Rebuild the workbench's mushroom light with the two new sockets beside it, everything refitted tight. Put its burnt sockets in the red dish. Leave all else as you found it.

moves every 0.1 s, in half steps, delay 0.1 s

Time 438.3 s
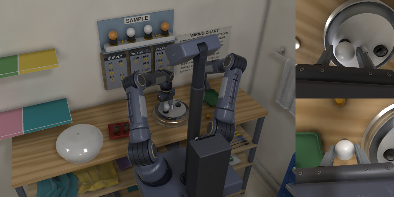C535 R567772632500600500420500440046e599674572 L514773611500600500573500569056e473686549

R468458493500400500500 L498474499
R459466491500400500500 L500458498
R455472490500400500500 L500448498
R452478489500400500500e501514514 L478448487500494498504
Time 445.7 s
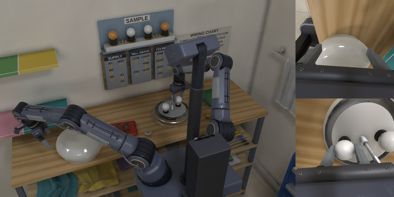C535 R535771627500600500407500463046e581675576 L359761530532594512465500594110e411693493

R501498498500616500500
R501498498500618500500
R501498498500616500500
R501498498500616500500
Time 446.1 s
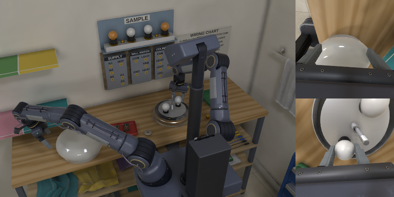C535 R535771627500600500412500548046e576672573 L359761530532594512465500594110e411693493

R501498498500618500500
R501498498500616500500
R501498498500616500500
R501498498500616500500e473496490
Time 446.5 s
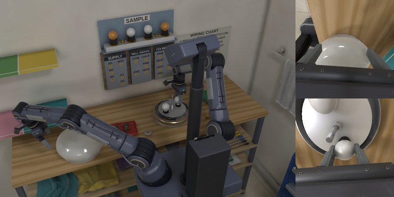C535 R535771627500600500480500598046e569670570 L359761530532594512465500594110e411693493

R501498498500610500510
R501498498500566500500
R501498498500510500500
R501498498500450500500
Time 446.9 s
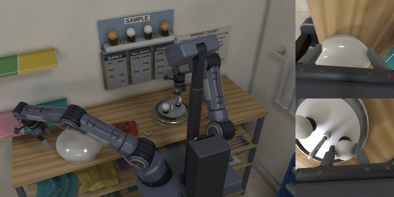C535 R535771627500600500529500596047e566670568 L359761530532594512465500594110e411693493

R501498498500402500500
R504498499500382500500
R504498499500382500500
R504498499500382500500
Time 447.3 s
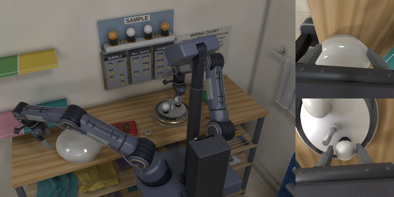C535 R534771627500600500452500588056e571671571 L359761530532594512465500594110e411693493

R504500499500380500500
R502500500500382500500e533514519
R502500500500382500500
R504500499500384500500
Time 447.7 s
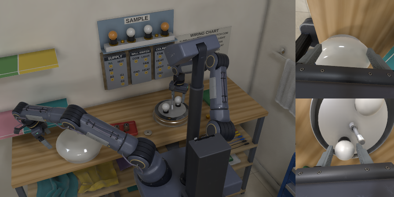C535 R534771627500600500402500517056e578673574 L359761530532594512465500594110e411693493

R502498500500380500500
R502498500500382500500
R504500499500384500500
R503500497500380500500
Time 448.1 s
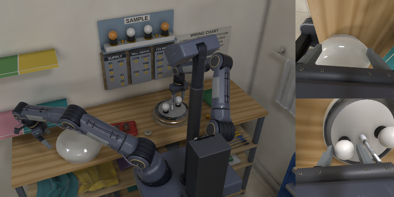C535 R535771627500600500424500435056e583676577 L359761530532594512465500594110e411693493

R501498498500380500500
R502498500500382500500
R502500500500380500500e525524517
R504500499500380500500
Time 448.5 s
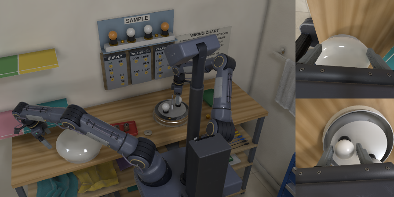C535 R534771627500600500504500400056e588679579 L359761530532594512465500594110e411693493

R504498499500380500500
R501498498500382500500
R501500498500382500500
R502500500500382500500
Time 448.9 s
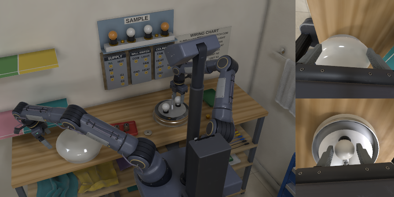C535 R535771627500600499580499440056e592684582 L359761530532594512465500594110e411693493

R502498500500380500500
R504500499500380500500e520528516
R502500500500392500487
R502500500500434500500
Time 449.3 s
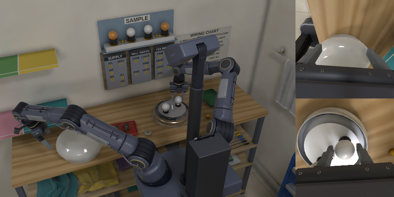C535 R535771627501600500597499524056e596689585 L359761530532594512465500594110e411693493

R501498498
hold
hold
hold
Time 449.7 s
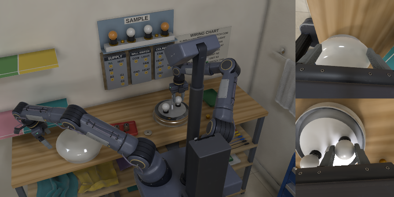C535 R535771627501600500595499532046e597689585 L359761530532594512465500594110e411693493

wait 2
R502500500500550502500
R502500500500600502500
R501500498500618500500
R501500498500618500500
